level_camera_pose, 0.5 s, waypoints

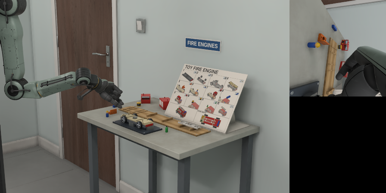R -130 559 2106, 73 68 -5, 8 -2 100, 23, tips 20 27 149, 20 86 150, 8 52 90, -13 49 80. Base. Camera 648, 0 24 97, 100 0 0
R467640777573568495508498600023t500500500i500500500m500500500r500500500 B500500500

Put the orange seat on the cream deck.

R457643800562570534454498589024
